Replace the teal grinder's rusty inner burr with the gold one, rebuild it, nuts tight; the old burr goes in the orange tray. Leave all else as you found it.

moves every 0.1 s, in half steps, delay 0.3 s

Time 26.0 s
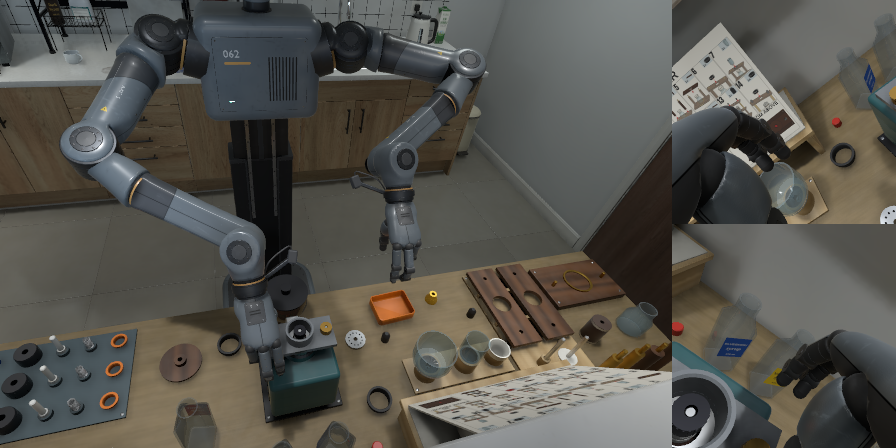C542 R485668344506600502527500404072t513501623i527590625m506590624r487541567e396600406 L546649394500600499473501596077t516500624i528407625m506406624r487459566e589578491

R520498499t500492500
R517498505t498487500
R514500510t498488500
R510500515t499491500
R505502519t499490499
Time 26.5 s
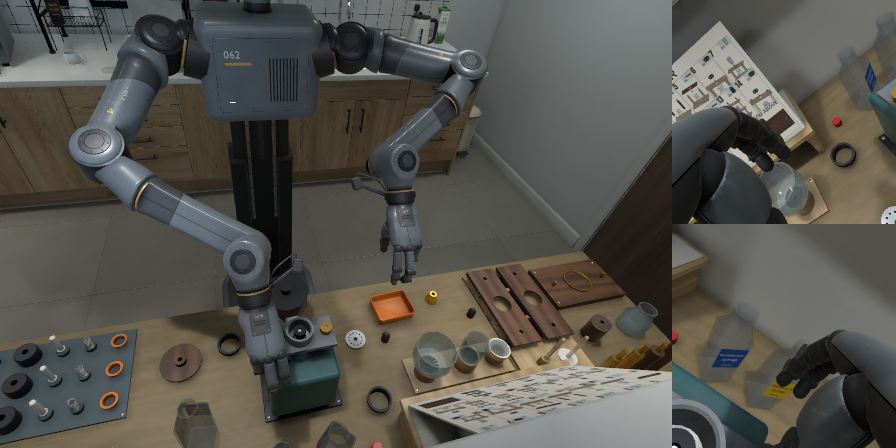C542 R490668341506600502527500404061t519513624i527590625m506590624r487541567e401601405 L547649393500600500473500596077t516500624i528407625m506406624r487459566e589578491

R498502523t499489499
R488502524t499486499
R477502518t497484499e480494499
R471502507t495484498
R467502495t493488498
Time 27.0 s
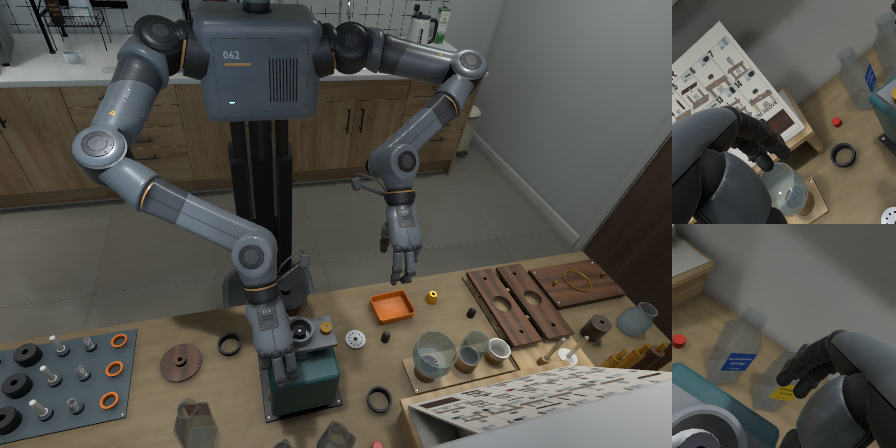C542 R492667344507600502527500404062t520512624i527590625m506590624r487541567e400601406 L547649393500600500473500596077t516500624i528407625m506406624r487459566e589578491

R472502486t493496499 L495498497
R482500478t494502500
R495500479t497505500
R507500481t499507501 L504502501
R514498486t501508501
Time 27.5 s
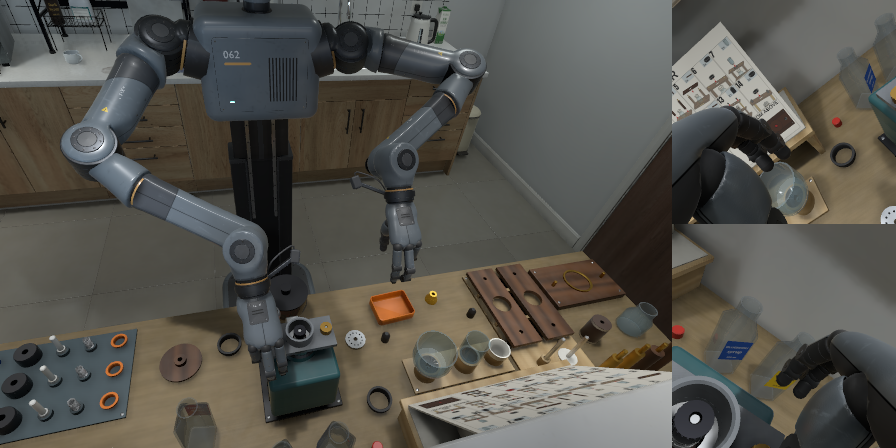C542 R486668345507600502527500404081t515493622i527590625m506590624r487541567e395600406 L546649393500600499473501596077t516500624i528407625m506406624r487459566e589578491

R521498493t504508501
R526498498t506508501 L502500502
R527498506t508506501
R527500514t510504501
R524500523t512502501
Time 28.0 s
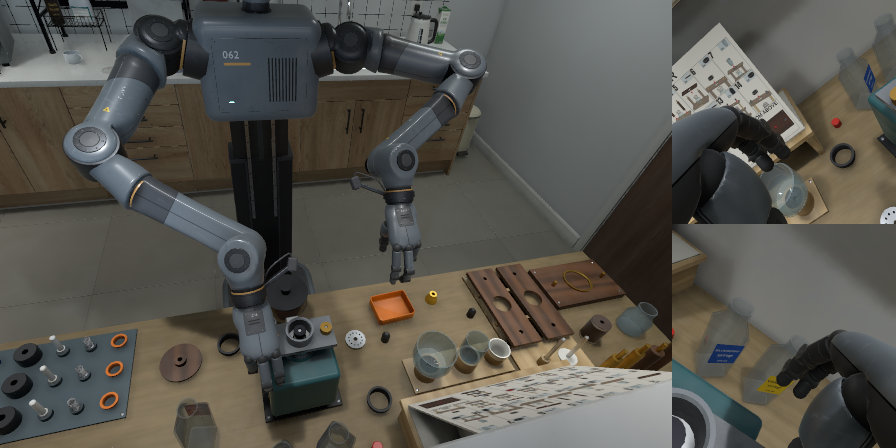C542 R487668340506600502527500404072t509501622i527590625m506590624r487541567e399600405 L546649393500600500473500596077t516500624i528407625m506406624r487459566e589578491

R515502528t511496501
R500502526t507493501
R485500519t502493500 L496498501
R477500510t499495500
R474502502t497494500 L495500497
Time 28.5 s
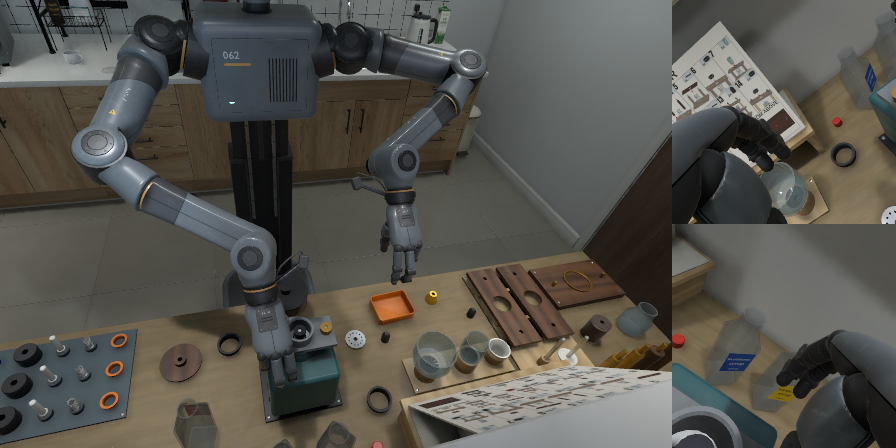C542 R492668344506600502528500404065t521509624i527590625m506590624r487541567e400601406 L547649393500600500473500596077t516500624i528407625m506406624r487459566e589577491

R471502496t495494500 L498500498
R468502491
R473500480t489500499e489488498
R483500470t488505500
R499500468t490510500
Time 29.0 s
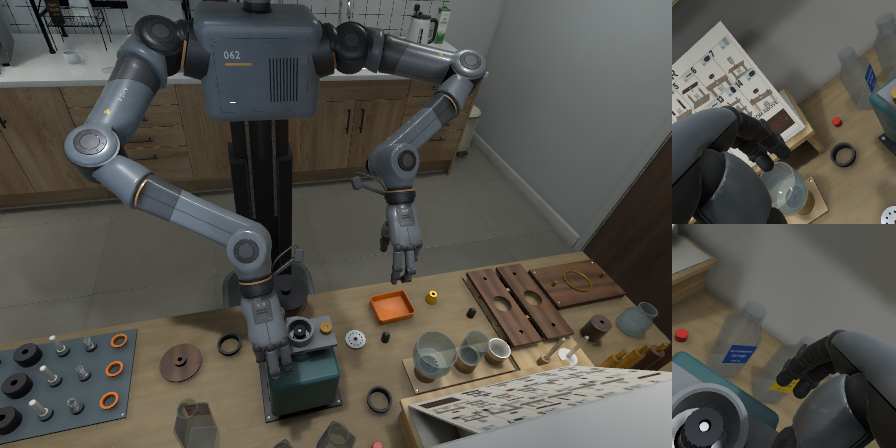C542 R488668346507600502527500404075t526498624i527590625m506590624r487541567e395601407 L547649393500600500473500596077t516500624i528407625m506406624r487459566e589578491

R516500471t495511500
R528500485t499508500 L506502499
R528500496t501505500
R526498508t504500501 L503498506
R521498515t505498501
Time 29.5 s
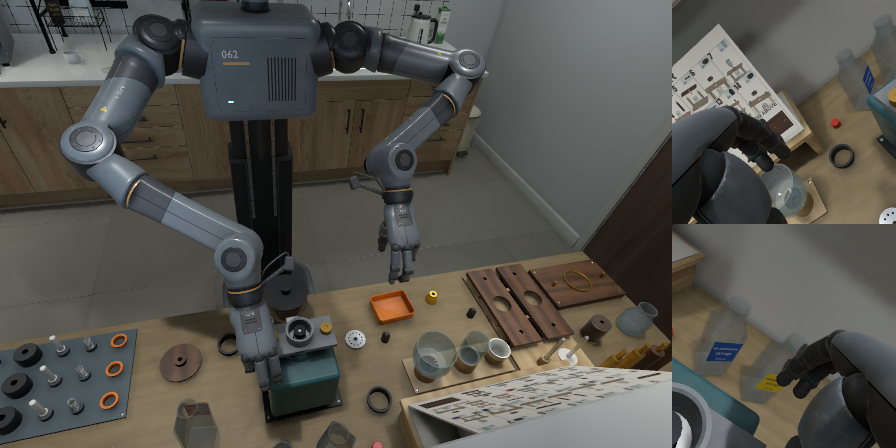C542 R486668340507600502527500404070t512504623i527590625m506590624r487541567e399600405 L546649393500600500473500596077t516500624i528407625m506406624r487459566e589578490

R514500522t505496501
R502502526t504494500 L498500498
R492502528t502492500
R484502525t500490499
R474502516t498490499
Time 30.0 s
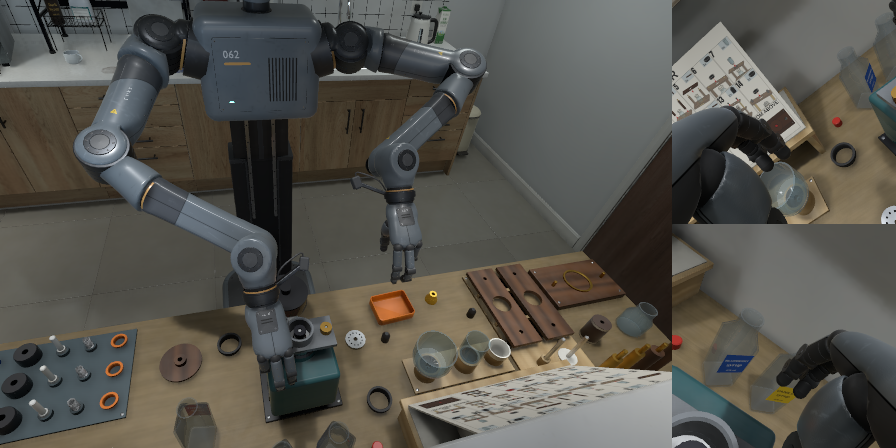C542 R492667342507600502527500404063t517510624i527590625m506590624r487541567e402601405 L546649393500600500473500596077t516500624i528407625m506406624r487459566e589577491

R471502509t496490499e474494502
R476502500t495493499e482492499 L496498499
R485500496t494497499 Le499496494
Rt495502500
R502500500t496504500
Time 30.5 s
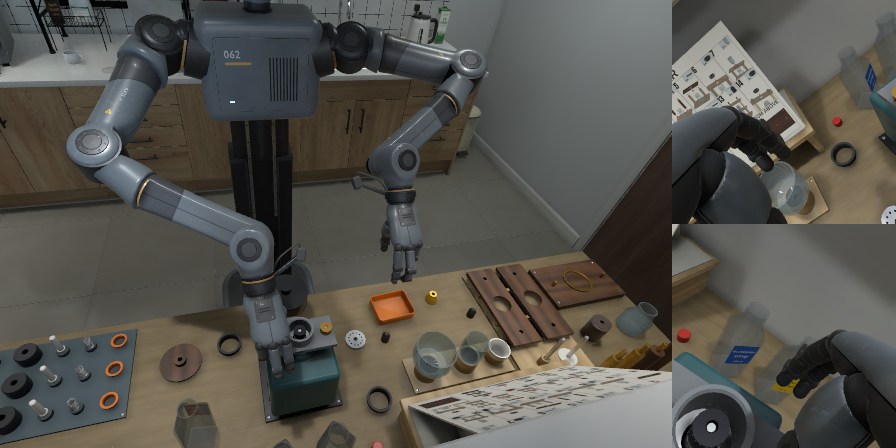C542 R488668347507600502527500404075t521498623i527590625m506590624r487541567e396601406 L547649394500600500473500596077t516500624i528407625m506406624r487459566e589578491

R502500500t498506500 L502502502
R500500498t499507501
R491500491t501507501 L500500500
R483500482t501508501
R486500476t502509501
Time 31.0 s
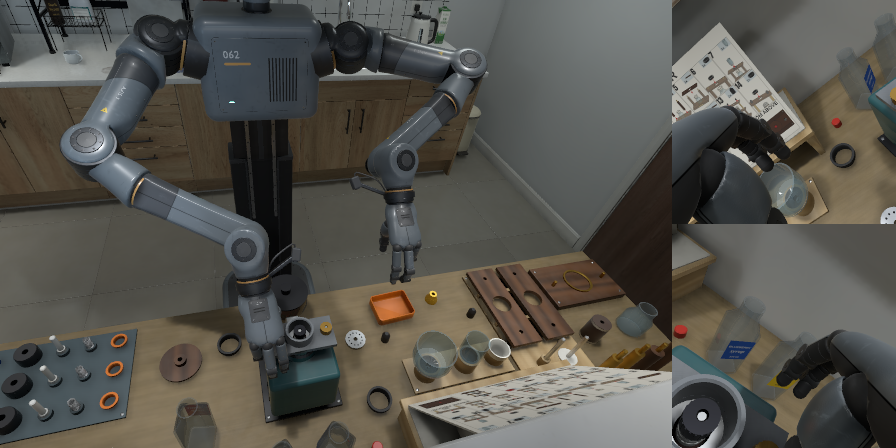C542 R487668347506600502527500404076t514498623i527590625m506590624r487541567e396600406 L546649393500600500473500596077t516500624i528407625m506406624r487459566e589577491

R494500473t502510501
R506498473t503511501
R517498477t503510501
R526500488t503506500
R526500498t503502500
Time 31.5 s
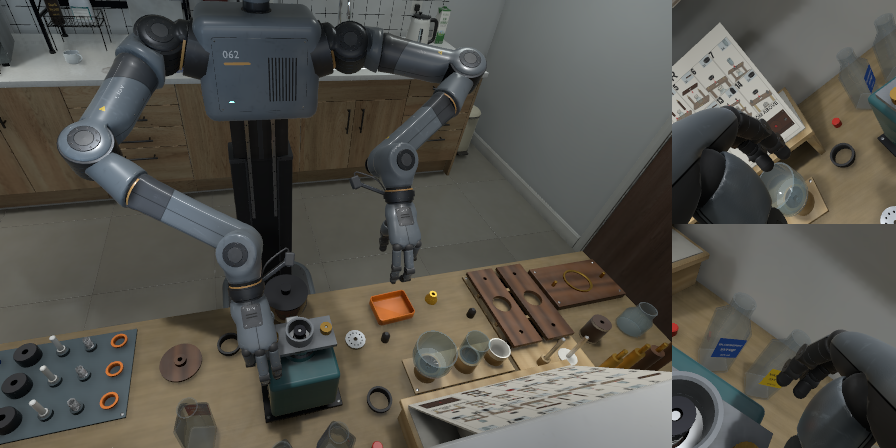C542 R484668342506600502527500404072t514501623i527590625m506590624r487541567e396600406 L546649393500600500473500596077t516500624i528407625m506406624r487459566e589577491

R523498506t502498500
R518500513t500495500
R511500519t499494500
R504500524
R494502525t499492499
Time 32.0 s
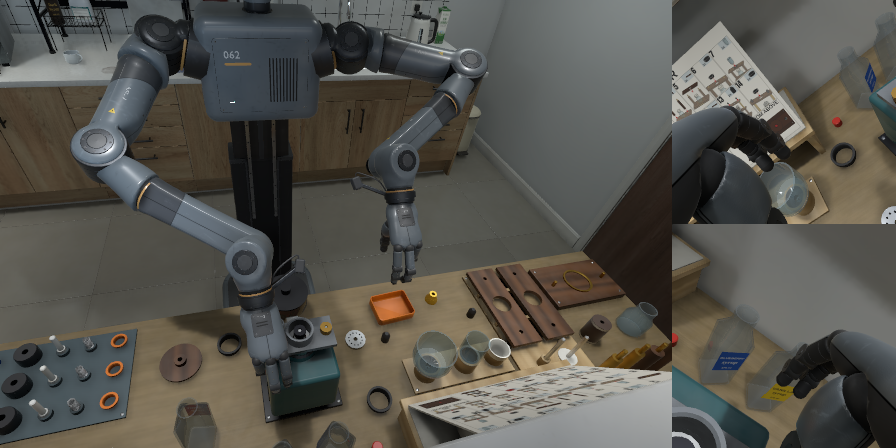C542 R491667341506600502527500404065t518509624i527590625m506590624r487541567e402600405 L546649393500600500473500596077t516500624i528407625m506406624r487459566e589577491

R486502525t498490499
R475502518t496489499e474494502
R467502509t495489499 L496498501
R465502493t494492499
R469502483t494498499
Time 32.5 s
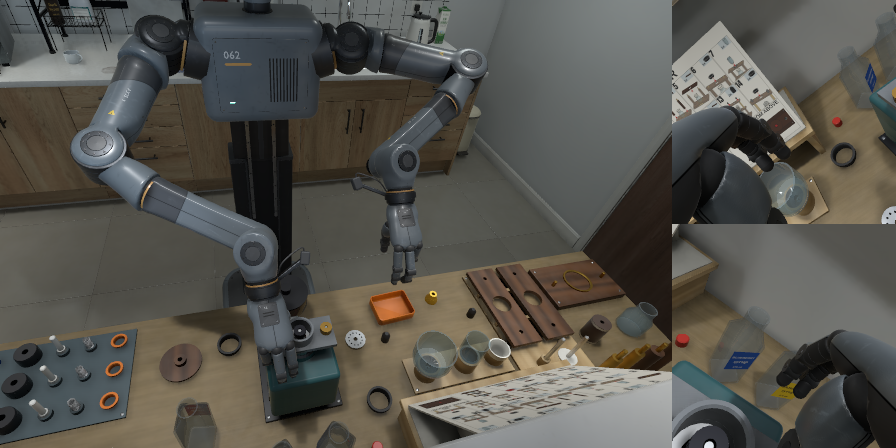C542 R491667346507600502527500404067t520507624i527590625m506590624r487541567e398601406 L547649393500600500473500596077t516500624i528407625m506406624r487459566e589577491

R482500475t495502500
R496500472t498504500 L502500500
R508498476t500505501
R515498481t502505501
R520498489t503505501
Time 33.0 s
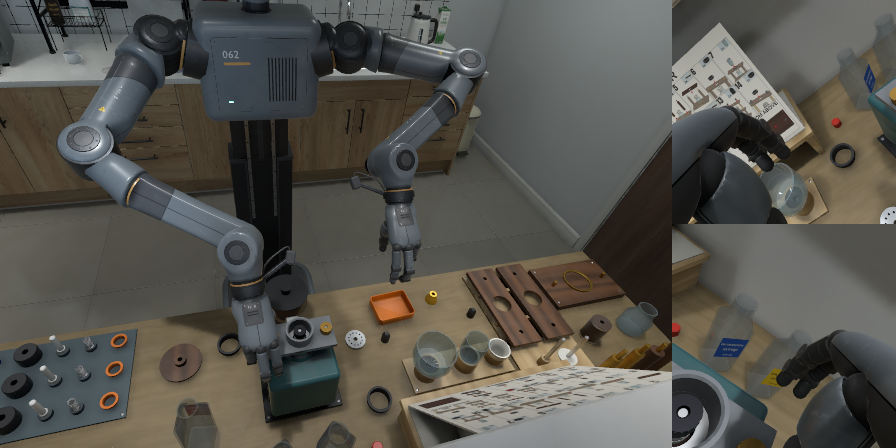C542 R484668343507600502527500404076t513497623i527590625m506590624r487541567e395600406 L546649393500600500473500596077t516500624i528407625m506406624r487459566e589577490

R526500498t504505501 L500500502
R530500507t505504501
R527500518t507501501
R520500525t507498500
R509500529t506495500
